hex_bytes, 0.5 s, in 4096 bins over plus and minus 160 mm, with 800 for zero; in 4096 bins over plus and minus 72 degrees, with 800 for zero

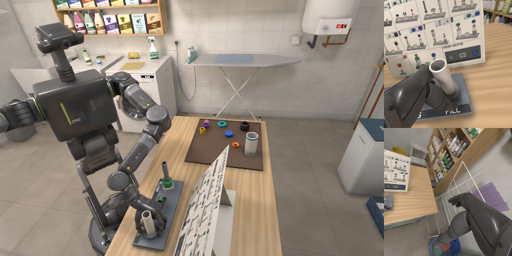R -465 336 313, 0 100 0, 59 0 -81, 96, tips 15 -12 123, 21 106 124, 4 106 125, -13 107 122, -28 104 102. L -201 765 444, 0 92 -40, -100 0 -1, 59, tips 15 -9 125, 24 -84 125, 6 -84 125, -10 -40 66, -21 -39 60. Base. Camera 1654, -3 57 82, 100 6 0

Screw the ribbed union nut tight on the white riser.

80B7FF7FD8008008000008008008008008008008008008008008008008008008007FB7FB7FD8008008007358017CC800800841800800842800800800800800800800800800800
